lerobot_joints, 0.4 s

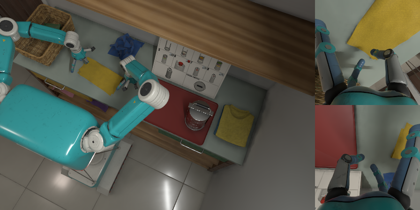R joints 124 60 -123 115 115 -57 13, 420 -227 129, 1 -1 -100, 69 73 0, 24, tips 0 -19 123, 96 0 108, 0 19 123, -96 0 108. L joints 98 47 -96 100 -80 70 -31, 457 143 66, -1 0 -100, -19 -98 0, 23, tips 0 19 123, 96 0 109, 0 -18 123, -96 0 108. Torso joints 380. Base. Camera -44 -583 1330, 31 14 -94, 40 -92 0
{"right_j1.pos": 124.0, "right_j2.pos": 60.3, "right_j3.pos": -123.3, "right_j4.pos": 114.8, "right_j5.pos": 115.2, "right_j6.pos": -56.8, "right_j7.pos": 12.9, "right_grip.pos": 19, "right_thumb_x.pos": 0.0, "right_thumb_y.pos": -18.5, "right_thumb_z.pos": 123.2, "right_index_x.pos": 96.1, "right_index_y.pos": 0.0, "right_index_z.pos": 108.5, "right_middle_x.pos": 0.0, "right_middle_y.pos": 18.7, "right_middle_z.pos": 123.0, "right_ring_x.pos": -96.0, "right_ring_y.pos": 0.0, "right_ring_z.pos": 108.5, "left_j1.pos": 97.6, "left_j2.pos": 46.8, "left_j3.pos": -95.7, "left_j4.pos": 100.5, "left_j5.pos": -80.3, "left_j6.pos": 70.0, "left_j7.pos": -30.9, "left_grip.pos": 19, "left_thumb_x.pos": 0.0, "left_thumb_y.pos": 18.5, "left_thumb_z.pos": 123.0, "left_index_x.pos": 96.2, "left_index_y.pos": 0.0, "left_index_z.pos": 108.6, "left_middle_x.pos": 0.0, "left_middle_y.pos": -18.3, "left_middle_z.pos": 123.2, "left_ring_x.pos": -96.1, "left_ring_y.pos": 0.0, "left_ring_z.pos": 108.4, "t1.pos": 380.1, "forward.pos": 0.0, "left.pos": 0.0, "turn_left.pos": 0.0}

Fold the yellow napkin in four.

{"right_j1.pos": 122.7, "right_j2.pos": 61.3, "right_j3.pos": -122.8, "right_j4.pos": 112.8, "right_j5.pos": 115.3, "right_j6.pos": -57.9, "right_j7.pos": 7.9, "right_grip.pos": 19, "right_thumb_x.pos": 0.0, "right_thumb_y.pos": -18.5, "right_thumb_z.pos": 123.3, "right_index_x.pos": 95.7, "right_index_y.pos": 0.0, "right_index_z.pos": 108.7, "right_middle_x.pos": 0.0, "right_middle_y.pos": 19.0, "right_middle_z.pos": 122.8, "right_ring_x.pos": -96.3, "right_ring_y.pos": 0.0, "right_ring_z.pos": 108.2, "left_j1.pos": 95.5, "left_j2.pos": 45.4, "left_j3.pos": -97.1, "left_j4.pos": 99.8, "left_j5.pos": -82.9, "left_j6.pos": 68.0, "left_j7.pos": -26.3, "left_grip.pos": 19, "left_thumb_x.pos": 0.0, "left_thumb_y.pos": 18.9, "left_thumb_z.pos": 122.6, "left_index_x.pos": 96.5, "left_index_y.pos": 0.0, "left_index_z.pos": 108.8, "left_middle_x.pos": 0.0, "left_middle_y.pos": -18.2, "left_middle_z.pos": 123.1, "left_ring_x.pos": -96.6, "left_ring_y.pos": 0.0, "left_ring_z.pos": 107.9, "t1.pos": 380.1, "forward.pos": 0.0, "left.pos": 0.0, "turn_left.pos": 0.0}
